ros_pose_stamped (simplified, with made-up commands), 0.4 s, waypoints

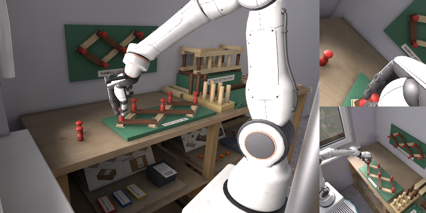R 640 -28 83, 6 -16 -99, 97 -22 9, 4, tips 21 51 177, 34 73 178, 9 81 179, -14 61 79, -31 59 72. Base. Camera -71 601 444, 59 -74 -34, -77 -63 3
pose: {position: {x: 0.6403, y: -0.0284, z: 0.0834}, orientation: {x: 0.781, y: 0.619, z: -0.028, w: 0.080}}
gripper: {position: 0.0044}
thumb: {thumb_x: 0.0208, thumb_y: 0.0514, thumb_z: 0.1769}
index: {index_x: 0.0341, index_y: 0.0728, index_z: 0.1779}
middle: {middle_x: 0.0089, middle_y: 0.0813, middle_z: 0.1790}
ring: {ring_x: -0.0141, ring_y: 0.0609, ring_z: 0.0794}
little: {little_x: -0.0309, little_y: 0.0595, little_z: 0.0723}
base: {forward: 0.0000, left: 0.0000, turn_left: 0.000}

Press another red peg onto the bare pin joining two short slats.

pose: {position: {x: 0.6400, y: -0.0288, z: 0.0821}, orientation: {x: 0.781, y: 0.618, z: -0.028, w: 0.079}}
gripper: {position: 0.0218}
thumb: {thumb_x: 0.0217, thumb_y: 0.0416, thumb_z: 0.1764}
index: {index_x: 0.0351, index_y: 0.0888, index_z: 0.1781}
middle: {middle_x: 0.0088, middle_y: 0.0909, middle_z: 0.1786}
ring: {ring_x: -0.0141, ring_y: 0.0589, ring_z: 0.0844}
little: {little_x: -0.0309, little_y: 0.0575, little_z: 0.0763}
base: {forward: 0.0000, left: -0.0001, turn_left: 0.000}
